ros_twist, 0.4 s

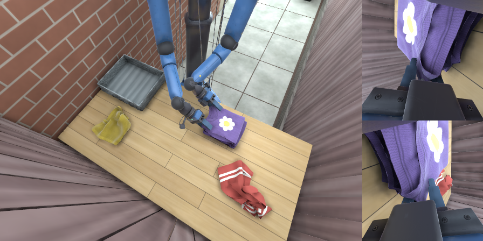R 562 39 87, 41 74 -53, 26 47 84, 26. L 443 105 88, 42 74 -53, -26 -46 -85, 26. Base. Camera 923 -85 977, -41 -3 -91, 0 100 -3

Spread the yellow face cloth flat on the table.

right_twist: {linear: {x: -0.023, y: -0.039, z: 0.013}, angular: {x: 0.00, y: 0.00, z: 0.00}}
right_gripper: {position: 0.026}
left_twist: {linear: {x: -0.020, y: -0.038, z: 0.013}, angular: {x: 0.00, y: 0.00, z: 0.00}}
left_gripper: {position: 0.026}
cmd_vel: {linear: {x: 0.000, y: 0.000}, angular: {z: 0.000}}
